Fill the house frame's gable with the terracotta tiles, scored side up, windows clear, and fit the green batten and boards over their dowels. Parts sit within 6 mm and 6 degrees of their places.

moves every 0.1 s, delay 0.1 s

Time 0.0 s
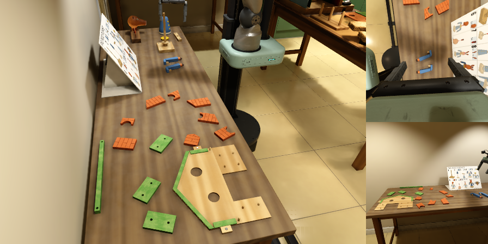C540 R484610579498593463403490480110e568517597

hold
B503500500
B510500500
B519500500
B529500500
B538500500
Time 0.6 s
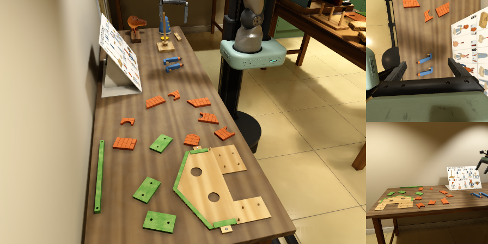C540 R485610574498593463403490480110e568517593

B546500500
B553499500
B558499500
B562500500
B565500500
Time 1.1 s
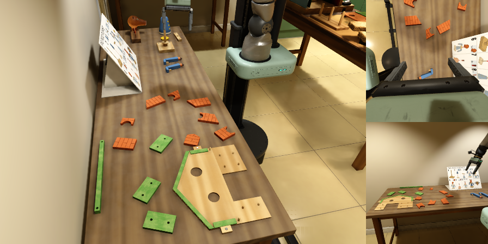C540 R492610542498593463403490480110e575517560

B566500499
B567500499
B566500500
B563500500
B558499500
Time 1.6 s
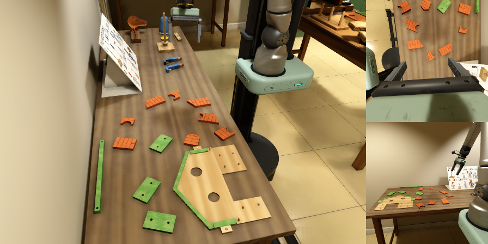C540 R500610506498593463403490480110e583517524

B553499500
B546500500
B539500500
B531500500
B522500500
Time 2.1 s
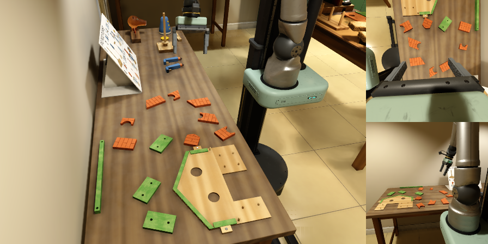C540 R505610483498593463403490480110e588517500

B512500500
hold
hold
hold
hold
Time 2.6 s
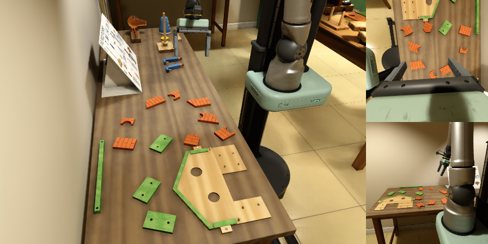C540 R506610480498593463403490480110e589517497

hold
R502500499500497500500
R505500496500494499500
R510500491499487498500
R516500487499479497500
R520502485499474496500
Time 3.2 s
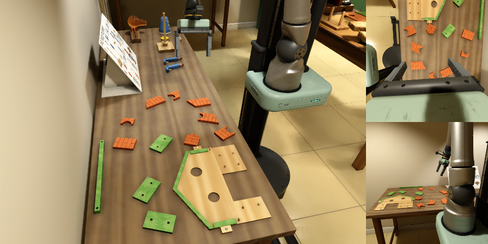C540 R508610478503593463405491469110e588518497

R521507483498472495500
R522517482498471494500
R522529482498471494500
R522542482498471494500
R522552483499471493500
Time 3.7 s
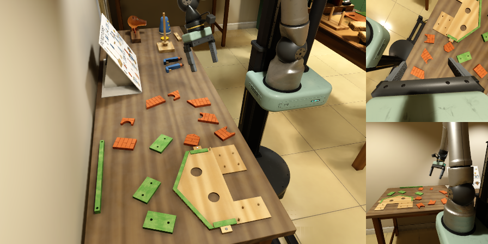C540 R520618468530590469434496425110e580520492

R520557485499474493500
R517555487499478495500e462521480
R511544492500486497500
R505531496500494498500
R502518498500498500500
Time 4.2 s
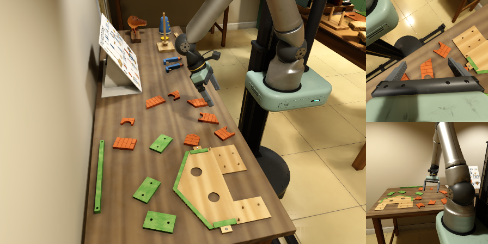C540 R530648460551585486473500404110e558532480

R500509500
R500503500
R500501500500500500500
hold
hold
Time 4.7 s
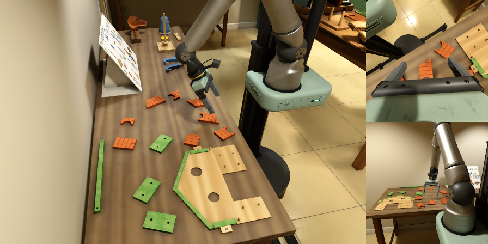C540 R530652460551585487475500403110e557532480

R498508502500500500464
R495518505
R492528508500499500500
R492532509500498500500
R495526506
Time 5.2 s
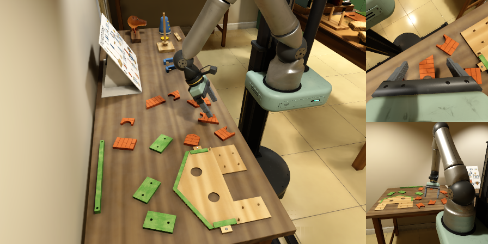C540 R528661463552585487476500403087e551537478

R498516502
R500507500
hold
hold
hold
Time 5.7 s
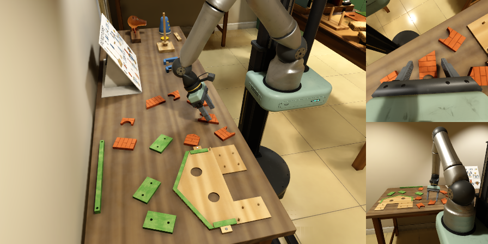C540 R527667464552585487476500403074e546542477

hold
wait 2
R500508500
R499516501
R499514500
R500508500
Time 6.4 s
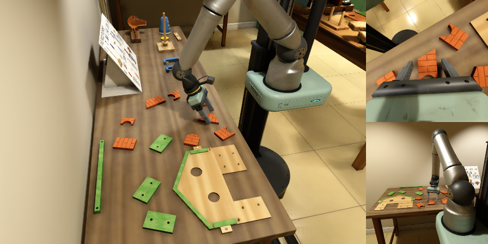C540 R526671464552585488476500403074e544544477

R500504500
hold
hold
R500500500500500500460
R500500500500500500460
R500500500500500500460
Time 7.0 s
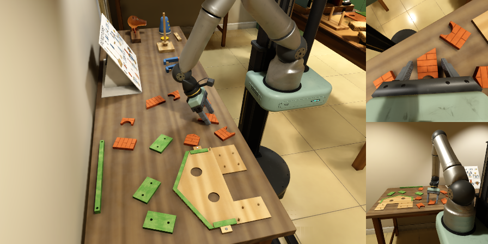C540 R526673464552585487476500403070e542545476

R500500500500500500490
R500500500500500500490
R500500500500500500490
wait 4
R500491500
R500482500
R500478498500502500500
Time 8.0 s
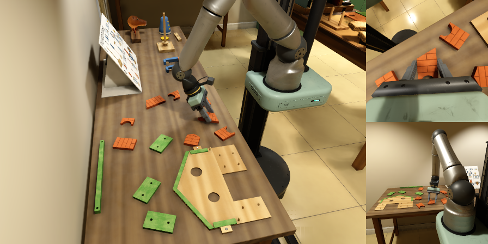C540 R526670464551585487476500403053e543544477

R499479495500504500500
R498485486500510500500
R497492477500518499500
R495496469500524500500
R494498464500528500500
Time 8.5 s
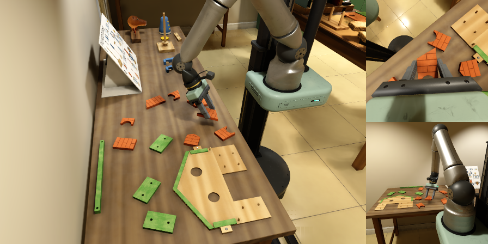C540 R525662456548585477456501410053e549539477

R495500461499530500500e505497500
R494500461499530500500e506496500
R494499462500530501500
R494500461500530501500
R494500462500529500500
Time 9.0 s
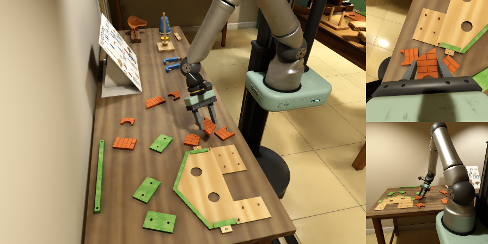C540 R522662435528585455415500448053e553537475

R493500462500529500500
R495500462500530501500
R495499462500530501500
R494499461499530501500
R493500461500530501500
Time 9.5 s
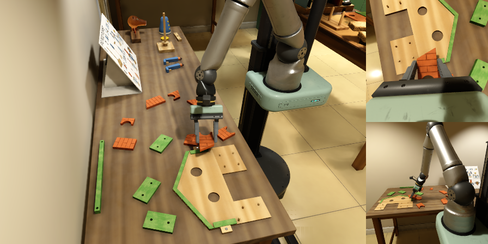C540 R518662413499585447400500502053e558535470

R494500462500530500500
R494500461500530500500
R494500462500530500500
R495499461500530501500
R494499461501529501500
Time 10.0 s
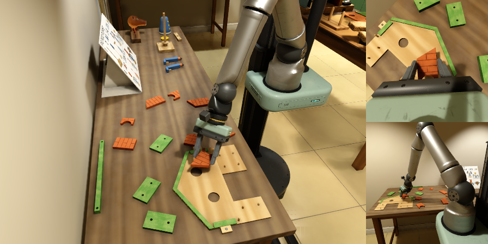C540 R514662392471585456418501557053e565537457

R494499461501529501500
R494499461500530501500
R495499460500529501500
R495503465500526501500e507527471
R496506471500522501500e497526477
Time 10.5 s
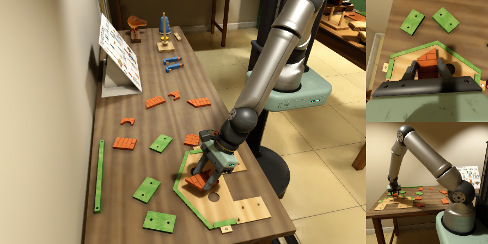C540 R510663369451585481464500593053e579550432

R497508481500515501500
R498509490500508500500
R500507496
R500504499
hold
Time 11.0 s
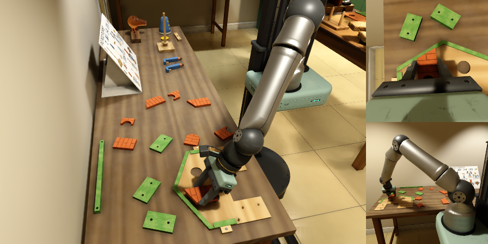C540 R510666364448585489479500598053e578557427

hold
hold
R500501500
R499502500
R499504500
R500506501
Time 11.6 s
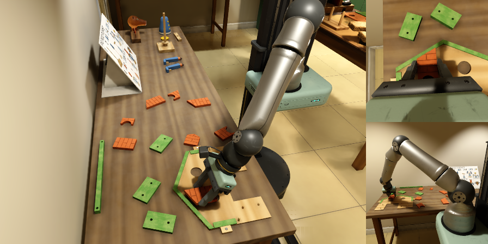C540 R509667364449585489479500598053e578557426

R500507500
R500507500
R499506500
R499504500
hold
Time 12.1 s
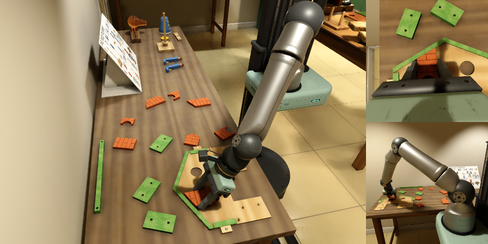C540 R509671364449585489479500598053e578560425

hold
R500500500500500500510
R500500500500500500506
hold
hold
R500498500
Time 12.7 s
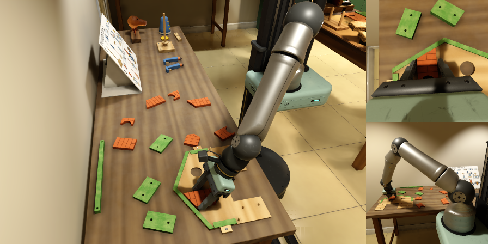C540 R509671364448585489479500598059e578560425

R500490500
R500481501
R499477504
R498478510500499500516
R496484525500498500500
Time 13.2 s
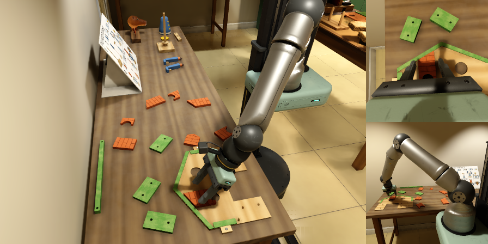C540 R509663365448585489478500598059e578555428

R493489539500496500500
R491495550500495500500
R490499556500495500500
R490500558500495500500
R490500559500495500500
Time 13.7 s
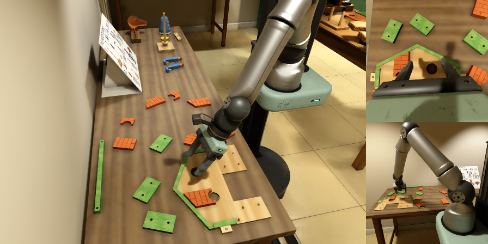C540 R504659393449585483469500595075e579541442

R490500559501495500500
R489501559501495500500
R489501559500495500500e498493511
R490500558500495499500e493494514
R489500559500495500500e490495514
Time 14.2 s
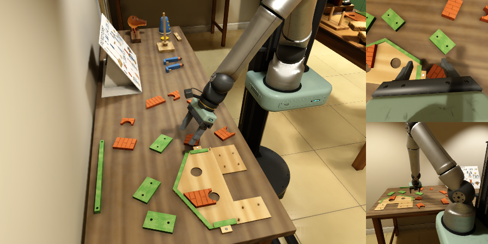C540 R499659423451585479461500592075e580536447

R490501559500495500500e486496514
R489500559500495500500
R489500559501495500500
R490500558501495500500
R490500559500495500500
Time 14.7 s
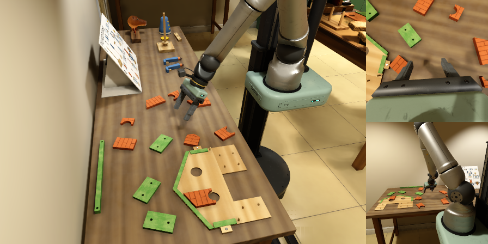C540 R494659456453585474452500588075e572535455

R489501559500495500500
R489501559500495500500
R490501559500495500500
R490503558500495500500
R491508552500495499500
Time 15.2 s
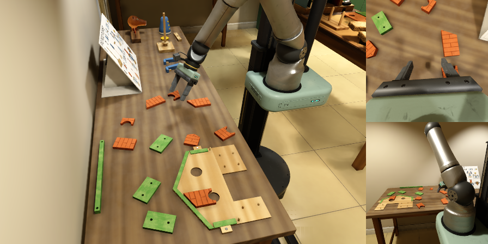C540 R489660492456584469442500582075e553539470

R492512544500496500500
R494514529500498500500
R497514514500499500500
R499510505
R500506502
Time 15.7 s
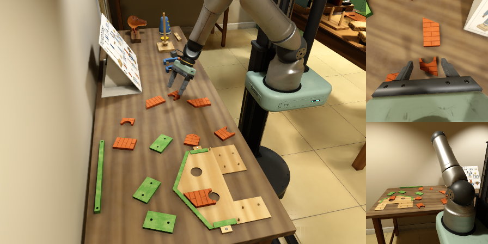C540 R487666506458585467439501579075e541547476

hold
hold
hold
R499508499
R499515499501500500500
R499514500
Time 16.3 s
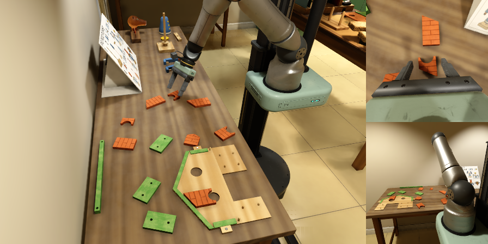C540 R487668506458585467439500579075e539548476

R500509500
hold
hold
R501500500500500500460
R500500500500500500460
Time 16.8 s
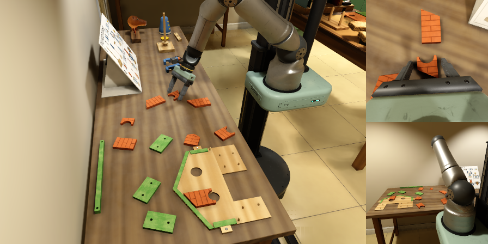C540 R486673506458585468439500579075e537552476

R500500500500500500460
R500500500500500500490
R500500500500500500490
R500500500500500500490
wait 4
R500491500
R500482500
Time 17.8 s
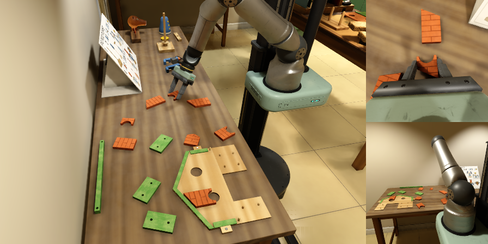C540 R486672506458585468439500579053e537552476

R501478498500498500500
R501480494500496500500
R503485485500489500500
R505492473500482500500
R506497463500476500500
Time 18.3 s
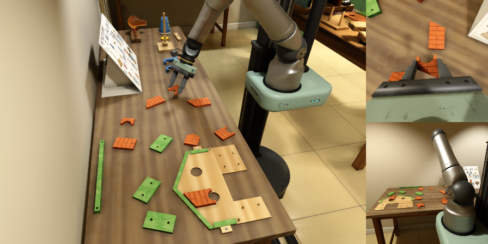C540 R488662499464585462427499568053e545544475

R507499458499472500500
R507500457499471499500e500505486
R508500456500470499500
R508500455500470500500
R508500456500471500500
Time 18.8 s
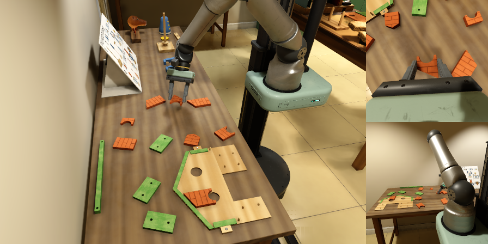C540 R491662477487585449403500524053e545545469

R508500456500471500500
R508500457500470500500
R508500456499470500500
R508500455499471500500
R507500456500471500500
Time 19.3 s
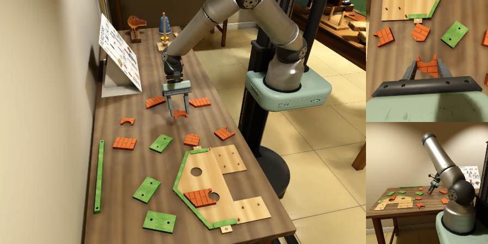C540 R495662453517585450406500467053e546549461

R507500457500471500500
R508500456500471500500e502517477
R508500456500471500500
R508500455499470500500
R508500456499471500500
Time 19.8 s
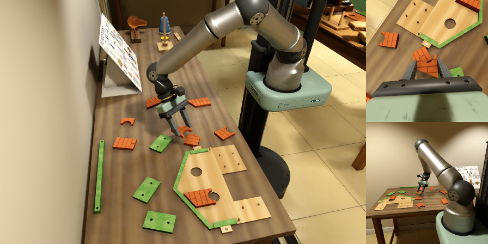C540 R499662428542585468439500421053e547557449

R508500456500471500500
R508500456500471500500
R508500456500471500500
R508501457500471500500
R507504461500474500500
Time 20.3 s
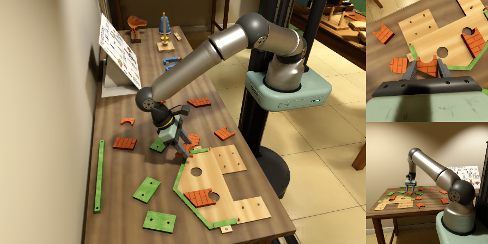C540 R503662401553585499497500400053e547574435

R506507467499478500500
R504509478499486500500
R502510489500493500500
R500507496
R500504499
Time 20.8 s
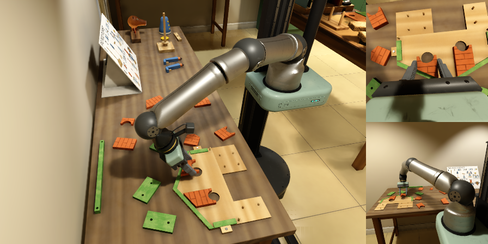C540 R505666391552585511521500402053e546586431

hold
hold
hold
R499501500
R499503500
R499505500
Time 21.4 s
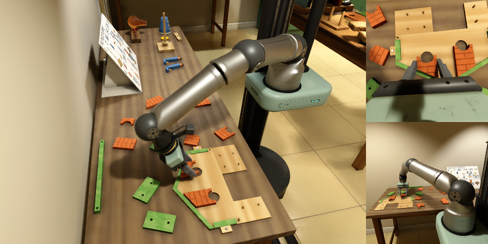C540 R505667391552585511521500402053e546587431

R500506500
R500507500
R500507500
R499506500
R499504500
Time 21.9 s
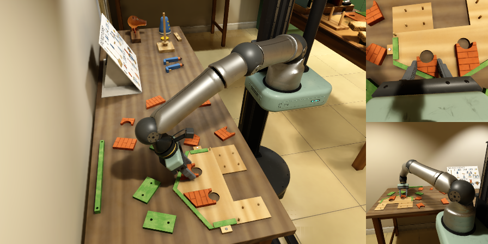C540 R504671391552585511521500402053e545589430

hold
hold
R500501500500500500510
R500501500500500500506
hold
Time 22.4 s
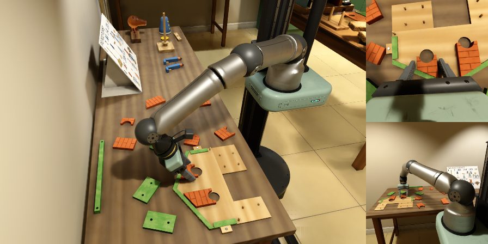C540 R504672391552585511521500402059e545590431

hold
R500498500
R500490500
R500480500
R500476504
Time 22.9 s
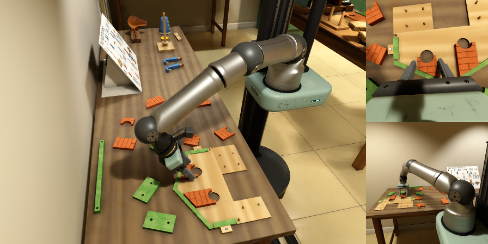C540 R504667390552585511521500402059e546588431

R501478510500500501516
R504483524499499504500e518462502
R506489539499499506500e525453504
R508494551499499508500
R508498558498499509500
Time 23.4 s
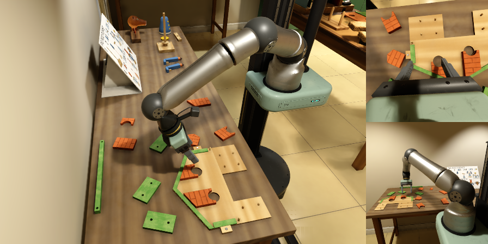C540 R506659404546588510522500402075e552572432

R510500560498499509500
R510500561498499509500
R509500560499499509500
R509499561499499509500
R509500560498499509500
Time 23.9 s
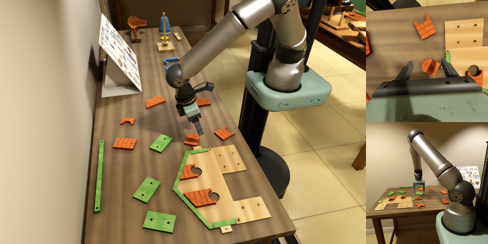C540 R512659437529595507523500403075e564548443

R509500560498499509500
R509500560498499509500
R509500559498499509500
R509501560499500509500
R509504559499500508500
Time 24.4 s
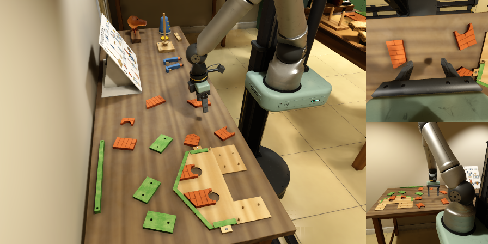C540 R518659470512599502525499403075e569533460

R509509553498499507500
R507514545498499507500
R505516529
R502516515500500502500
R500512505
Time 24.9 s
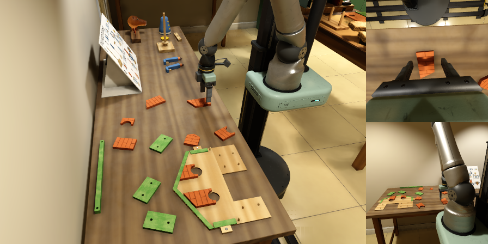C540 R522667494500600500526500403075e564529477

R501506502
hold
hold
hold
R500507499
R500513499
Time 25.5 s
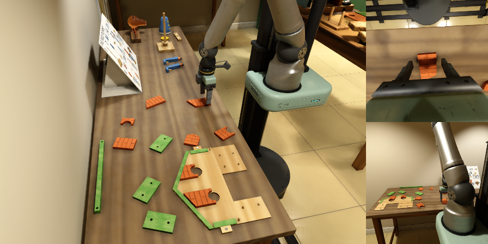C540 R523668494500600500526500403075e562530477

R500512500
R500507500
R500504500
hold
hold
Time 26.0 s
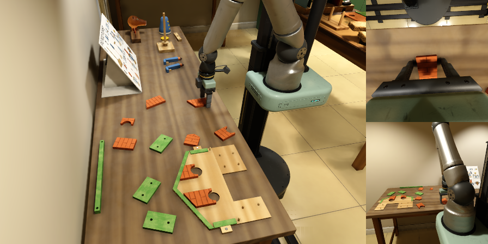C540 R523673494500600500526500403075e557533478

R500500500500500500460
R500500500500500500460
R500500500500500500460
R500500500500500500490
R500499500500500500490
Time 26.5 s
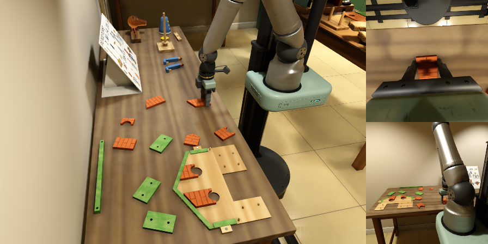C540 R523673494500600500526500403053e557533478

R500499500500500500490
R500500500
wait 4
R501491500
R501481499
R501478497
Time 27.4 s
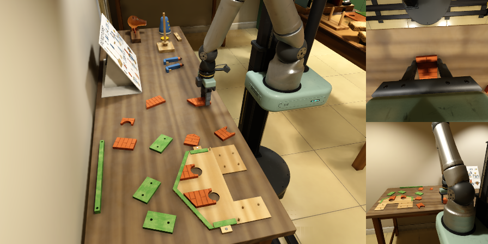C540 R523671494500600500525500403053e559532477

R500480492
R500486479e519495486
R502492465
R503497452
R503499445500501500500
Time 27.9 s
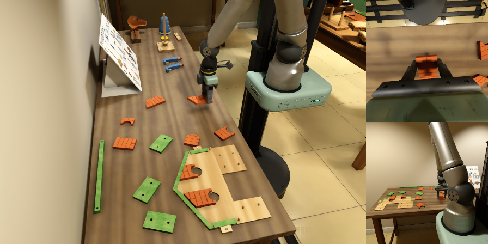C540 R523663482500600500525500403053e570528472

R503500441
R504500441
R504500442
R504499441499501501500
R504499441
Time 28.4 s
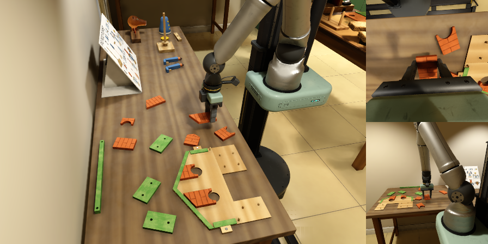C540 R525663446500600500524500403053e580532454

R504500442
R503500442500500500500
R503500441
R503500441
R504500442499501500500e511520474
